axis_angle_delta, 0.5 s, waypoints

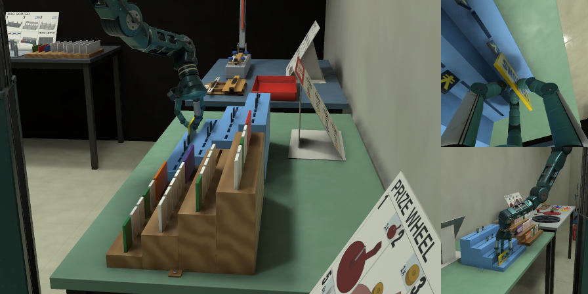R 435 236 65, 6 10 -99, -18 98 9, 11, tips 0 -14 152, 13 7 151, -12 7 152. Base. Camera 143 -1437 519, 21 93 -30, 97 -22 -1

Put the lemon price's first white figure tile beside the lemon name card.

position: -0.3 -2.2 2.3; gripper: 3.3; thumb: 0.0 -1.0 0.0; index: 0.9 0.5 0.0; middle: -1.0 0.5 0.0
base: 0.0 0.0 0.0
